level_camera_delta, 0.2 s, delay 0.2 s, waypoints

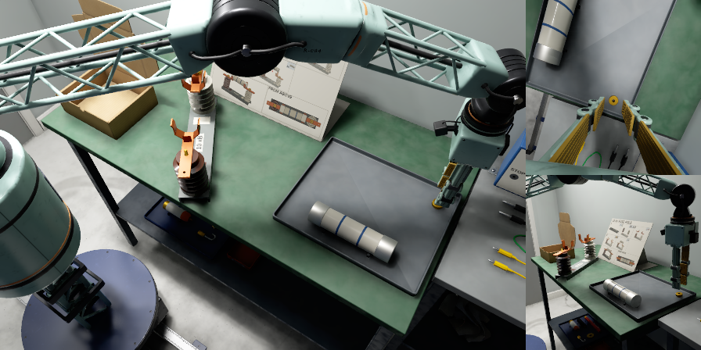R 421 841 582, 0 100 0, 36 0 93, 45. Base. Camera 918, -2 80 60, 100 3 0

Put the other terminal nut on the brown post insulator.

R500543499 B500500500
